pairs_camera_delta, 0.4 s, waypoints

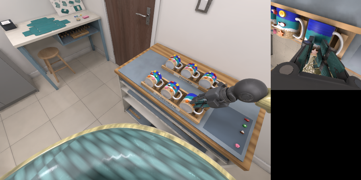R 334 68 605, -32 28 90, 65 76 -1, 19. Base. Camera 1439, 0 -61 -80

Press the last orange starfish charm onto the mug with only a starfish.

position x=-1 y=+1 z=+1 rotation rx=-0.1 ry=+0.0 rz=+0.0 grip=+15 | base forward=+0 left=+0 turn_left=+0.0
